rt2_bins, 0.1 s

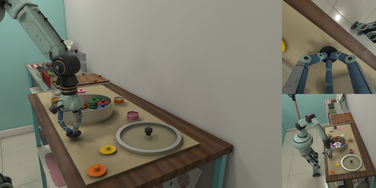R 357 -424 50, 1 -1 -100, -11 99 -1, 10, tips 0 -14 146, 11 6 146, -11 6 146. Base. Camera 162 -1221 444, 51 80 -30, 85 -53 1

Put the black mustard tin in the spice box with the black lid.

0 130 138 139 128 128 128 255 128 128 128 128 128 128 128 128 128 128 128 128
